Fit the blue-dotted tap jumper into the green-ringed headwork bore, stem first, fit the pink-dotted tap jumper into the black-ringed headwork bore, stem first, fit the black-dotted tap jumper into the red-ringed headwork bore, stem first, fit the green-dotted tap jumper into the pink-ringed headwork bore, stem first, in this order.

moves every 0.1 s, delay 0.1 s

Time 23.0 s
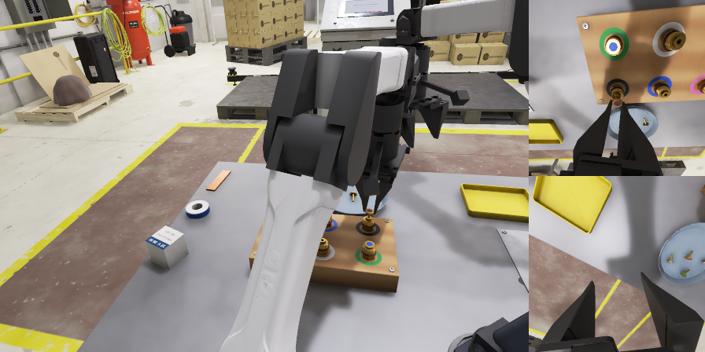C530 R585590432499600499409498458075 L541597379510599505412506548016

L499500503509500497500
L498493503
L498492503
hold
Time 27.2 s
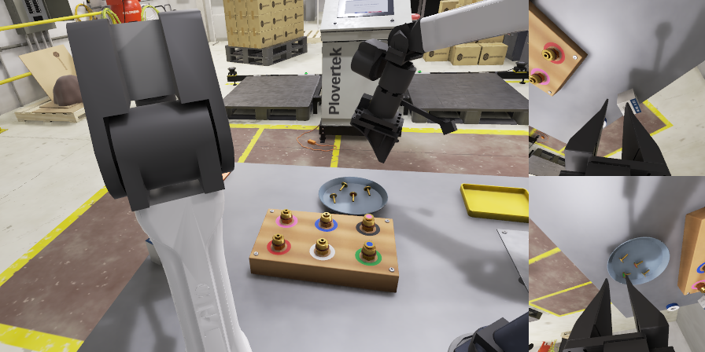C530 R557594423469594513448495415028 L462585365505600509407507465028

R493518494481563489500
R495516498482564489500
R496515503483562490500
R497515506486555491500
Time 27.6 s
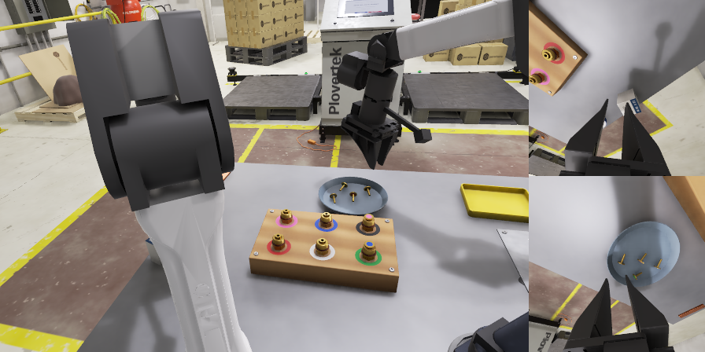C530 R554599423483598510412489454028 L462585365505600509407507465028

R498516506488546492500
R503521501490534492500
R505527497491523492500
R504528498
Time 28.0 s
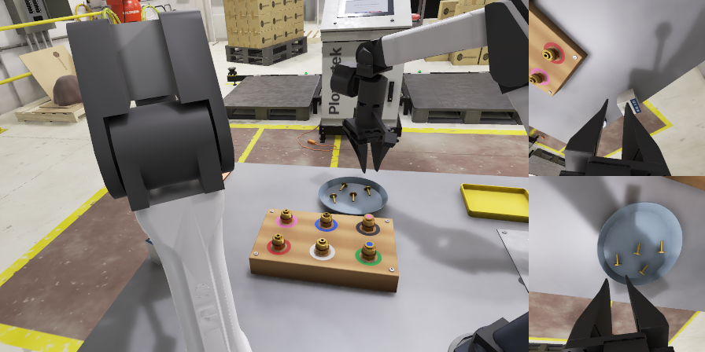C530 R553604424491600504401491494028 L462585365505600509407507465028

R502528502496509495500
R503525503
R503522503
R503518504499503497500
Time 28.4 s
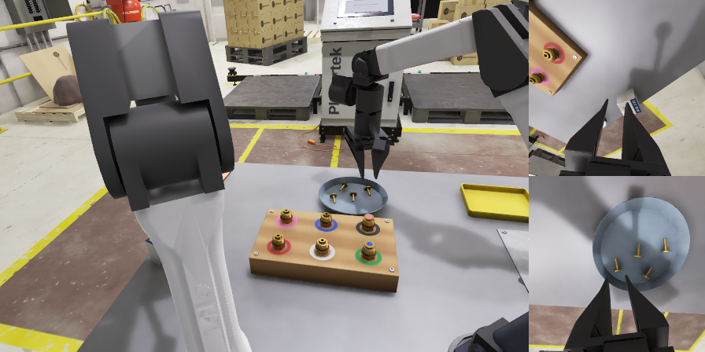C530 R552608424493600501400493500028 L462585365505600509407507465028

hold
hold
hold
hold
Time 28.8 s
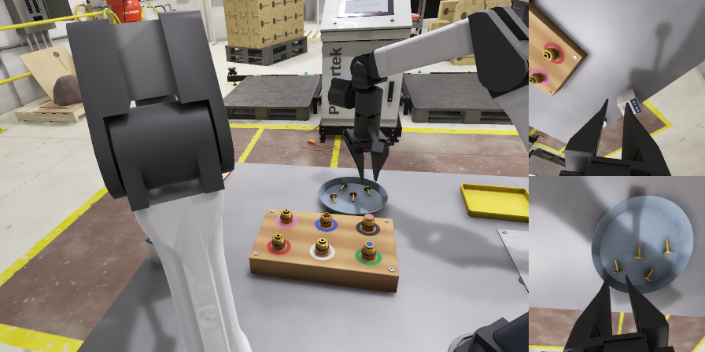C530 R552609424494600501400494500028 L462585365505600509407507465028

hold
R496511503500501502500
R491510502500500506500
R490513501501500507500
R492515500
R495514499500500505500
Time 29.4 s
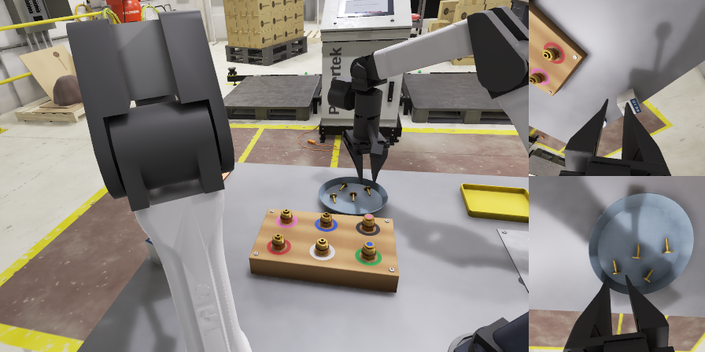C530 R551611424492600501400492500028 L462585365505600509407507465028

R496510499500500504500
R496507500
hold
hold
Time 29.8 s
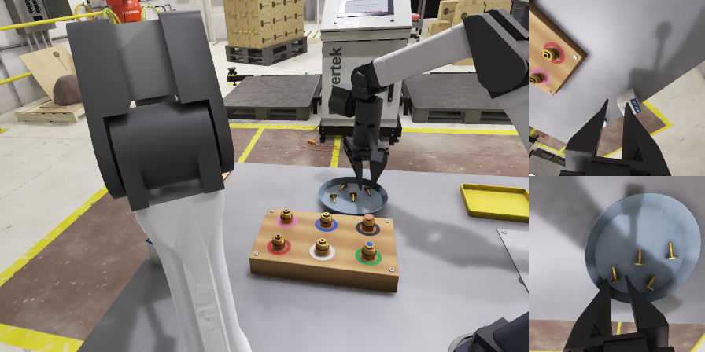C530 R551614423490600500400490500028 L462585365505600509407507465028

hold
hold
hold
R498502499500500502497
R498502499500500502496
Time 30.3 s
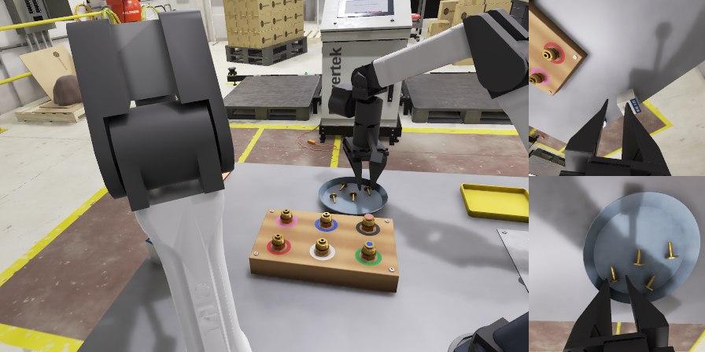C530 R551614424490599501401490500028 L462585365505600509407507465028

hold
R498501500500500502497
R498501500
R498501500500500502497
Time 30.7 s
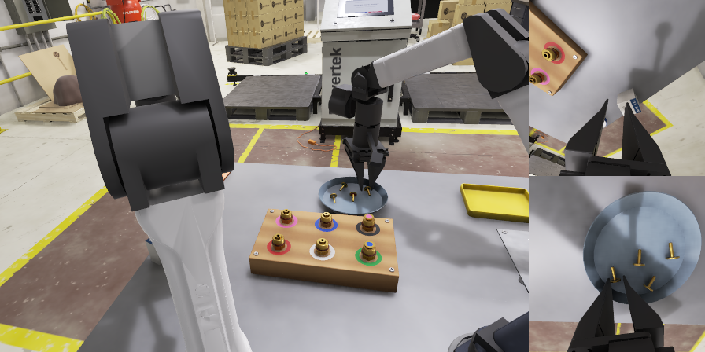C530 R551614424490599501401490500021 L462585365505600509407507465028

hold
R498501500500500502497
hold
hold
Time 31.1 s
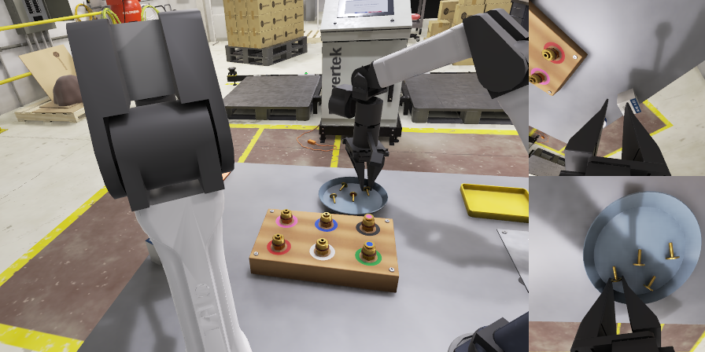C530 R551614424490599501401490500016 L462585365505600509407507465028

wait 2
R502477497500500501500
R503455495500500500500
R497440493503503500500
R484431493507508501500
R468441485511516501500
R455462472511522498500
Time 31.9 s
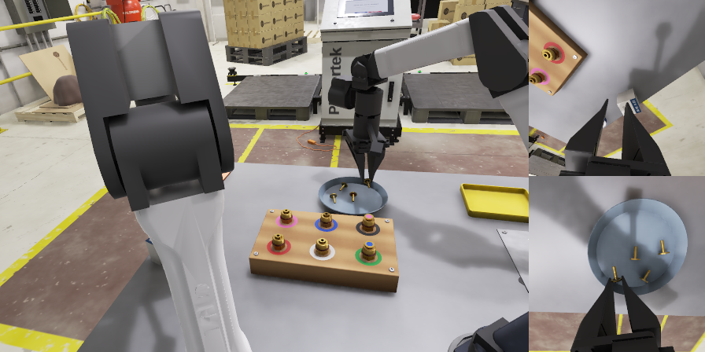C530 R549603423490599503401489502016 L462585365505600509407507465028

R448492461509524494500
R447515457506523491500
R452520462506521491500
R458522469505518492500
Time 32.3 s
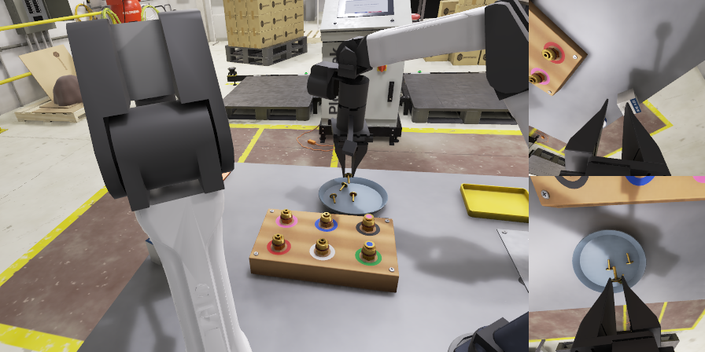C530 R533599410492599512402490514016 L462585365505600509407507465028

R467521476504514493500
R474517482504511494500
R482520491504508496500
R489526498
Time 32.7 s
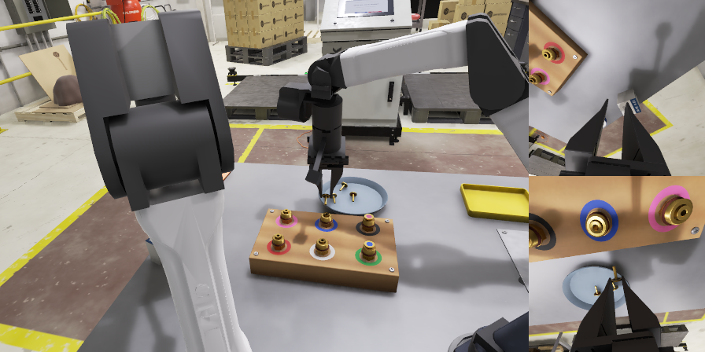C530 R521604401497599516403494523016 L462585365505600509407507465028

R496526502502505497500
hold
hold
hold
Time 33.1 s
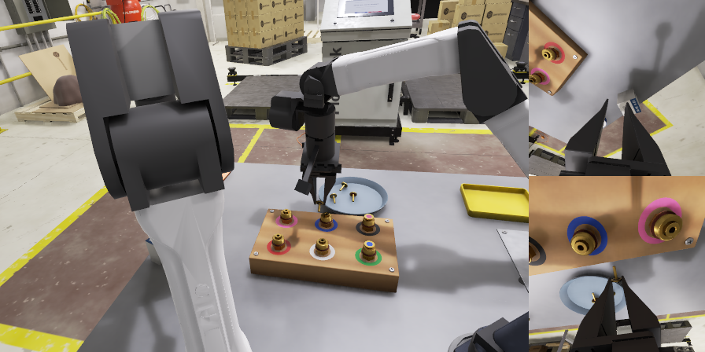C530 R520607401499598517404494526016 L462585365505600509407507465028

hold
hold
R496501495503502502500
R493489490504502505500
R493485488
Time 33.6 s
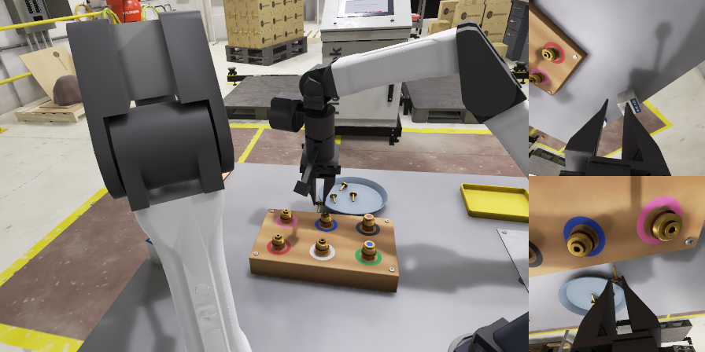C530 R519608400499598518404494527016 L462585365505600509407507465028

R492479489
R492470494506502506500
R495467497508503505500
R496469497510503503496
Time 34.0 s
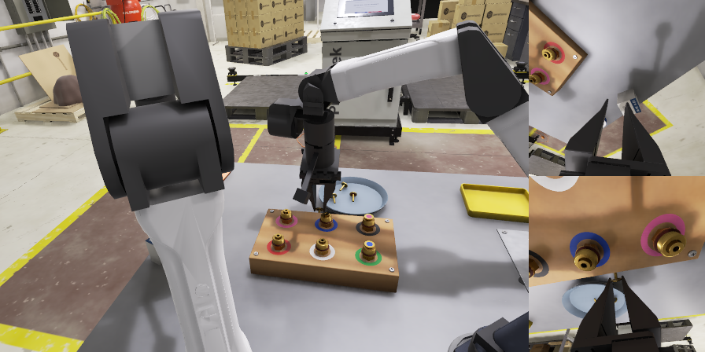C530 R519607397498598519404493527016 L462585365505600509407507465028

R497471496512503501509
R497472495514503500500
R497474494515503500500
R500479490514502499500
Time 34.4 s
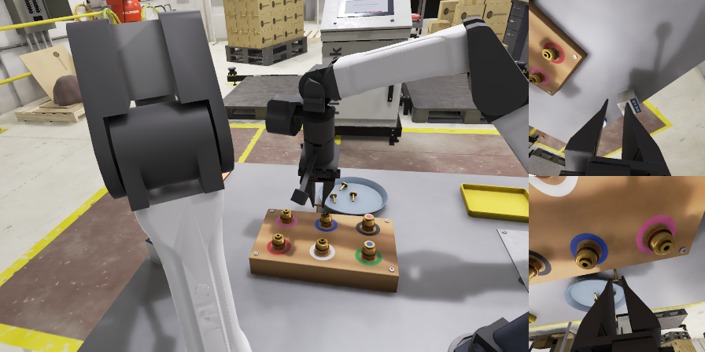C530 R518604396501596528404493528016 L462585365505600509407507465028

R503485487511501498500
R504487488508501498500
R506489492505501499500
R507490495
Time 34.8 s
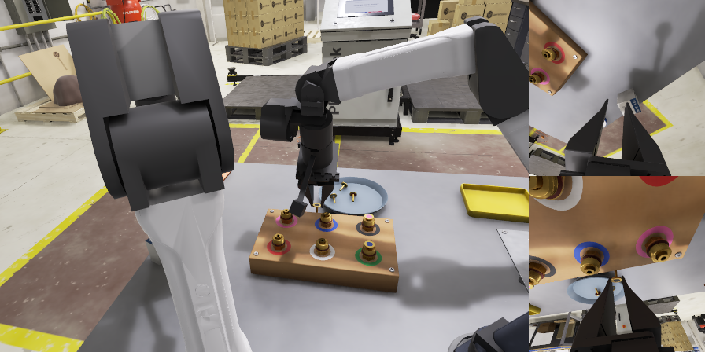C530 R517603393503593537404492526017 L462585365505600509407507465028

hold
hold
hold
R498480505501500505500
